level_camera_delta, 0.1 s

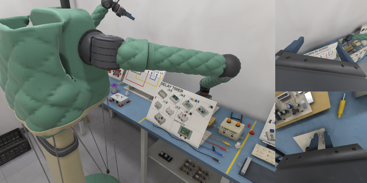R 494 814 1190, 0 100 0, -67 0 75, 20. L -51 184 1526, 83 51 25, 23 9 -97, 110. Base. Camera 840, 0 49 87, 100 1 0

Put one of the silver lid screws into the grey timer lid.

R500500500500500500480 L500500500 B500500500
